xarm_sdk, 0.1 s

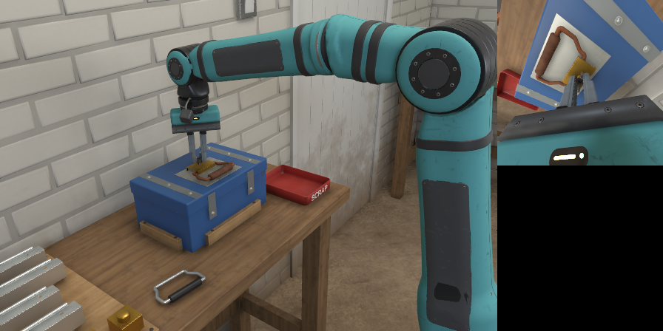R 698 0 162, 0 0 -100, 66 75 0, 13. Camera -47 669 603, 60 -68 -43, -76 -64 -4
arm.set_servo_cartesian([697.9, 0.3, 162.0, 179.9, 0.1, 138.9])
arm.set_gripper_position(100)

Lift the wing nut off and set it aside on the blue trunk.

arm.set_servo_cartesian([698.2, -0.4, 167.8, 180.0, 0.1, 138.9])
arm.set_gripper_position(0)
